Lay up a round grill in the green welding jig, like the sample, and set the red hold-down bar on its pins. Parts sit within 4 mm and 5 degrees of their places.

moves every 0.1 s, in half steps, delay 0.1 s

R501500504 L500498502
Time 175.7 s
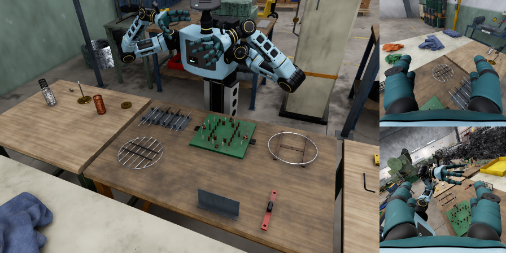C537 R482590555571507430434540437112t519434631i519566631m481566631r481434631e401644620 L506605506412529463460493591112t519566631i519434631m481434631r481566631e606643513

R501494504 L500494502
R500484502e500486500 L501484504e500484500
R500474502e500476500 L501474504e498478500
R500476502e500476502 L501476504e498478498
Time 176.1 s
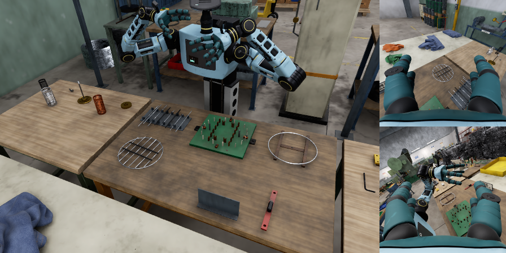C537 R482588555571507430434540437112t519434631i519566631m481566631r481434631e401643620 L506603506412529463460493591112t519566631i519434631m481434631r481566631e607641513

R501486504
hold
hold
L500498502
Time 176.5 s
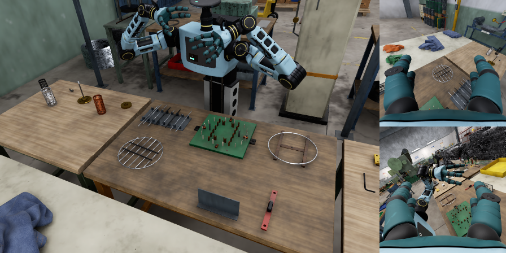C537 R482586555571507430434540437112t519434631i519566631m481566631r481434631e401640620 L506601506412529463460493591112t519566631i519434631m481434631r481566631e606639513

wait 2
B499502501
B496508504
B491518510
B485528516
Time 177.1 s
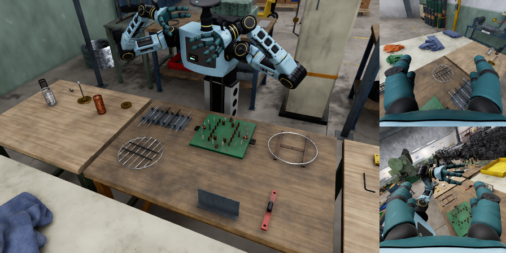C537 R483586555572507431434540436112t519434631i519566631m481566631r481434631e402640619 L507601506412529463459493591112t519566631i519434631m481434631r481566631e609638513

B480537521
B476545525
B473552528
B471556531
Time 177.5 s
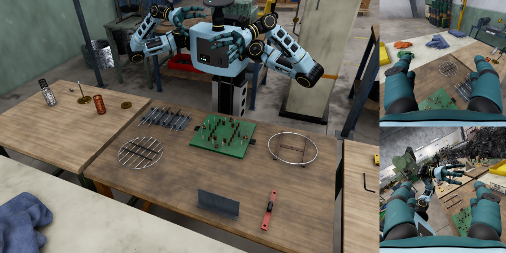C537 R505586550576507435438540432112t519434631i519566631m481566631r481434631e419639609 L531601503414529458454493588112t519566631i519434631m481434631r481566631e631639516

B469558532
B469557532
B470555531
B472552529
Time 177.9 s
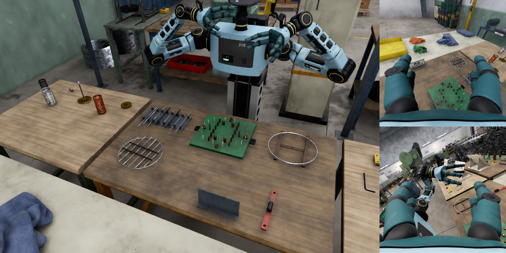C537 R539586545581507443445540427112t519434631i519566631m481566631r481434631e448640595 L570601500419529450446493584112t519566631i519434631m481434631r481566631e668638523

B476547526
B480539522
B485529517
B490519511
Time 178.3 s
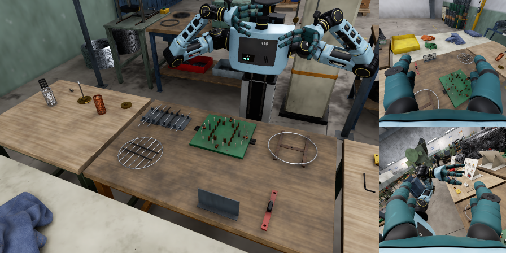C537 R568585543586507449451540423112t519434631i519566631m481566631r481434631e472640586 L602601500423529443439492579112t519566631i519434631m481434631r481566631e698638531

B495509505
hold
hold
hold
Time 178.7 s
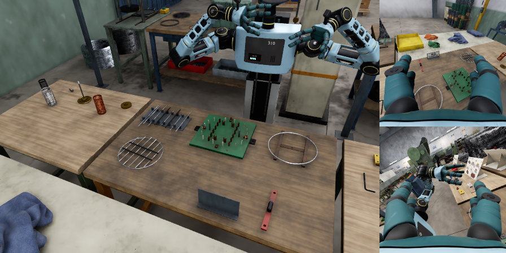C537 R574586543587507451452540422112t519434631i519566631m481566631r481434631e479640584 L609601501424529442438493578112t519566631i519434631m481434631r481566631e705638534

hold
hold
hold
hold
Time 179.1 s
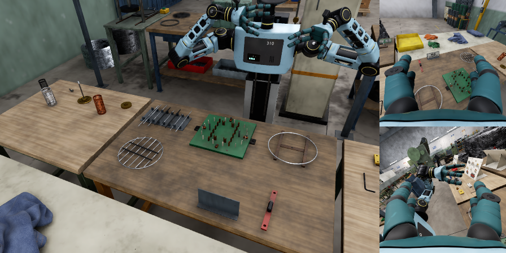C537 R574585543587507451452540422112t519434631i519566631m481566631r481434631e479640584 L609601501424529442438493578112t519566631i519434631m481434631r481566631e705638534

hold
hold
hold
hold
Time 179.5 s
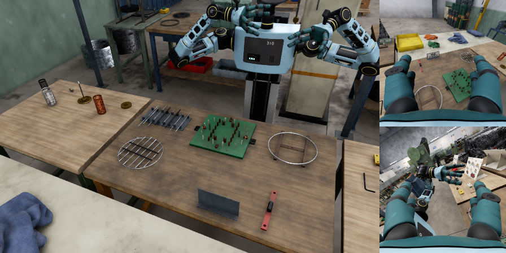C537 R574586543587507451452540422112t519434631i519566631m481566631r481434631e479640584 L609601501424529442438493578112t519566631i519434631m481434631r481566631e705638534

R502510489502502502500t500509500i500491500m500491500r500509500 L503508495502500498500t500490500i500510500m500510500r500490500
R500524473507506503500t500512500i500488500m500488500r500512500 L505520487505500495500t500488500i500512500m500512500r500488500
R502542452517512504500t500511500i500489500m500489500r500511500 L510534473508500492500t500489500i500511500m500511500r500489500
R504556438527518508500t500511499i500490499m500490499r500510499 L512546464514500489500t500489500i500511500m500511500r500489500
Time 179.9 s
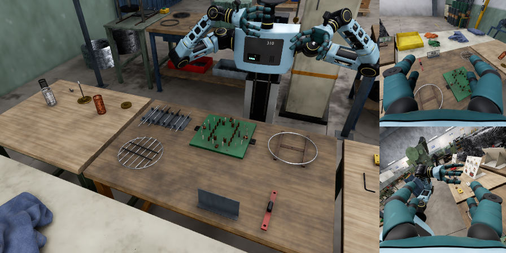C537 R574588540586509449451542424097t519444631i519557632m481557632r481443632e479640584 L610603500425532443438493578097t519556631i519443631m481443631r481557631e704640533

R508564428531522511500t500511500i500489500m500489500r500511500 L517556455519500483500t500489500i500511500m500511500r500489500
R512570426533524511500t500511500i500489500m500489500r500511500 L518562451522498481500t500489500i500511500m500511500r500489500
R516572425535526510500t500512500i500488500m500488500r500512500 L519568449524498478500t500489500i500511500m500511500r500489500
R518574426538526512500t500512500i500489500m500489500r500511500 L519570449524498478500t500489500i500511500m500511500r500489500
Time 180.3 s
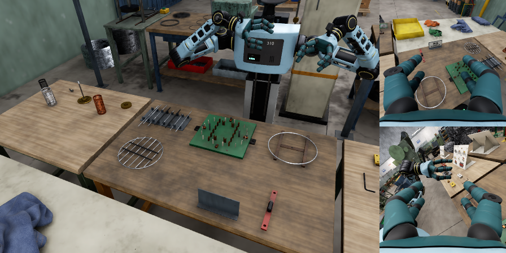C537 R576600526578525442439552440071t519457631i519545631m481545631r481455631e480638581 L612614491428545447437489577072t519543631i519455631m481455631r481545631e704643533

R521576428538526512500t500512500i500489500m500489500r500511500 L519574449525498476500t500489500i500511500m500511500r500489500
R523578431536526512500t500512500i500489500m500489500r500511500 L519576449525498476500t500488500i500511500m500511500r500489500
R526580435536526512500t500512500i500488500m500488500r500512500 L520576450525498476500t500488500i500512500m500512500r500488500
R529580438536526512500t500512500i500488500m500488500r500512500 L520576450524498478500t500487500i500512500m500512500r500488500
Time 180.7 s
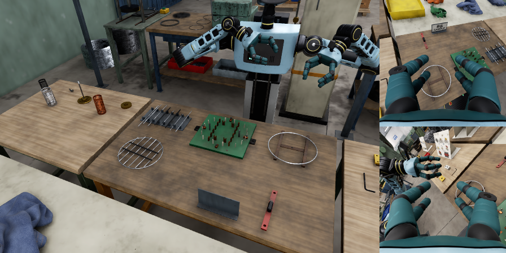C537 R579615513567544439428559463043t519472631i519532631m481532631r481468631e485635573 L616628481436563456435487575045t519529632i519468632m481468632r481532632e705638535

R529582440536526512500t500506500i500487500m500487500r500513500 L518578453526498478500i500513499m500513499r500487499
R530586442536526512500t500506500i500492500m500492500r500508500 L515582456525500476500t500494499i500508499m500508499r500492499
R529590446536526512500i500494500m500494500r500506500 L513584460525500476500t500496500i500506500m500506500r500494500
R530592452536526512500t500504499i500495498m500495498r500505498 L514584464525500476500t500499500i500501500m500501500r500499500
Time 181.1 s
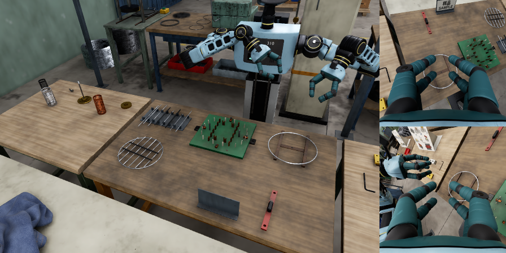C537 R585630501554562442420559488021t519482631i519519632m481519632r481481632e494633564 L619643472446577467433484572021t519517631i519480631m481480631r481520631e702639530

R528594459536526512500t500509497i500487495m500487495r500513495e557498460 L515584466523498476500t500494498i500508497m500508497r500492497
R527596463536526512500t500501500i500498500m500498500r500502500e563506461 L513586468523498476500t500499500i500503500m500503500r500497500
R524600468536526512500t500498501e576540462 L514588472523498476500t500495498i500507498m500507498r500493498
R521604475536526512500e589576468 L513590475525500476500t500492497i500512496m500512496r500488496
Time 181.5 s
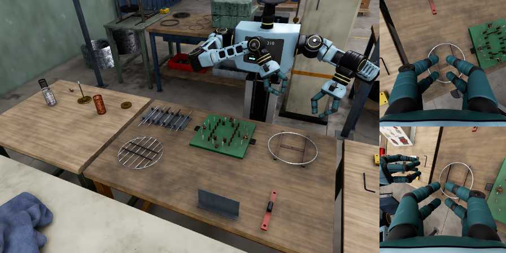C537 R589648493540577451416552514009t519487630i519512630m481512630r481488630e504633557 L622659466458588480430482569013t519514630i519485630m481485630r481515630e696644524

R518606481535526510500e593590477 L514590478525500476500t500502501i500499501m500499501r500501501
R514608489535526510500e592590489 L514590482525498476500t500505502
R509608496536526512500e588580499 L516592488523498474500
R505610503536526512500e583570506 L517592492523498476500
